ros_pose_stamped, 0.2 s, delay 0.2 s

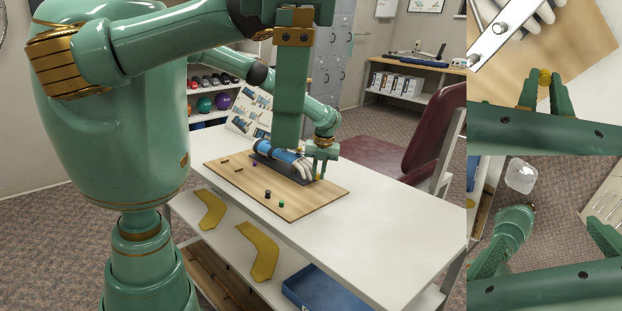R 397 -437 535, 0 0 -100, 0 -100 0, 110. L 525 321 83, 1 1 -100, 99 -10 1, 16. Base. Camera 397 -725 620, -15 89 -42, 98 18 3
right_pose: {position: {x: 0.3971, y: -0.4366, z: 0.5350}, orientation: {x: -1.000, y: 0.000, z: -0.002, w: 0.000}}
right_gripper: {position: 0.1100}
left_pose: {position: {x: 0.5254, y: 0.3209, z: 0.0828}, orientation: {x: -0.742, y: -0.670, z: -0.007, w: 0.000}}
left_gripper: {position: 0.0160}
base: {forward: 0.0000, left: 0.0000, turn_left: 0.000}

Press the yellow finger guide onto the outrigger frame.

right_pose: {position: {x: 0.3969, y: -0.4364, z: 0.5351}, orientation: {x: -1.000, y: 0.000, z: -0.002, w: 0.000}}
left_pose: {position: {x: 0.5190, y: 0.3638, z: 0.1684}, orientation: {x: -0.897, y: -0.442, z: -0.004, w: 0.004}}
left_gripper: {position: 0.0082}
base: {forward: 0.0001, left: -0.0001, turn_left: 0.000}
